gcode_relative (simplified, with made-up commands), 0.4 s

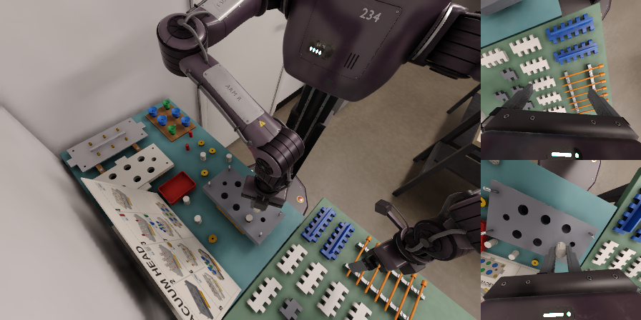R 422 19 133, 0 0 -100, -28 96 0, 20. L 401 331 181, 0 0 -100, -82 58 0, 110. Base. Camera 690 57 740, -51 -23 -83, -53 84 9

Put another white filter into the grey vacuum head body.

T1 G91 G1 X-28.9 Y4.7 Z-15.8 A-0.3 B0.3 C2.9 S0.4
